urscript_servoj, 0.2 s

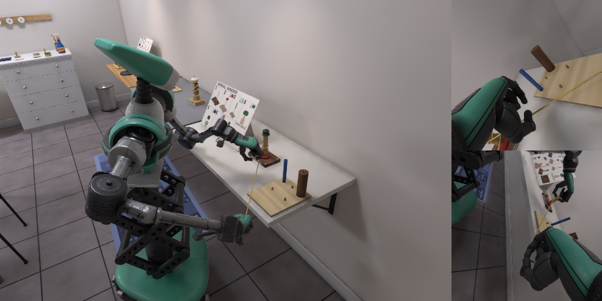R joints 75 102 -89 103 140 -57 -113, 381 -420 58, 30 6 -95, 10 99 9, 0, tips 18 40 107, 19 53 109, 7 45 63, -10 43 56, -22 42 51. L joints 32 14 -44 121 -3 -81 31, 494 -16 107, 31 -4 -95, -90 30 -31, 5, tips 18 -32 106, 18 -62 108, 6 -43 74, -10 -41 66, -22 -39 60. Torso joints 231. Base. Camera 299 -1115 840, 5 85 -52, 100 -8 -4
servoj([1.3122, 1.7772, -1.5518, 1.7914, 2.4396, -0.9945, -1.9660]) # right
rq_move(255) # right
set_thumb([0.018, 0.040, 0.107]) # right
set_index([0.019, 0.053, 0.109]) # right
set_middle([0.007, 0.045, 0.063]) # right
set_ring([-0.010, 0.043, 0.056]) # right
set_little([-0.022, 0.042, 0.051]) # right
servoj([0.5583, 0.2488, -0.7727, 2.1178, -0.0451, -1.4211, 0.5457]) # left
rq_move(241) # left
set_thumb([0.018, -0.032, 0.106]) # left
set_index([0.018, -0.062, 0.108]) # left
set_middle([0.006, -0.043, 0.074]) # left
set_ring([-0.010, -0.041, 0.066]) # left
set_little([-0.022, -0.039, 0.060]) # left
set_torso([0.231])
set_base([0.000, 0.000, 0.0000])

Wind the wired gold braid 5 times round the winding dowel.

servoj([1.3121, 1.7817, -1.5546, 1.7766, 2.4468, -1.0076, -1.9825]) # right
set_thumb([0.019, 0.052, 0.099]) # right
set_index([0.021, 0.041, 0.101]) # right
set_little([-0.021, 0.041, 0.052]) # right
servoj([0.5584, 0.2475, -0.7745, 2.1177, -0.0480, -1.4207, 0.5469]) # left
rq_move(240) # left
set_middle([0.006, -0.043, 0.075]) # left
set_little([-0.021, -0.039, 0.059]) # left
set_base([0.000, 0.000, -0.0003])
